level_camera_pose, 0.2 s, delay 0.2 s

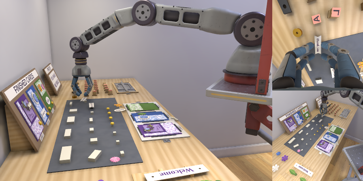R -280 313 1195, 1 100 -1, 100 -1 -1, 19, tips 18 -18 147, 18 17 147, -18 17 146, -18 -17 146. Base. Camera 351, 0 24 97, 100 0 0
R430578549501600499600499499019t500500500i500500500m500500500r500500500 B500500500

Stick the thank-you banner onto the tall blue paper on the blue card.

R430584549501600499600499497019t500499500i500501500m500499500
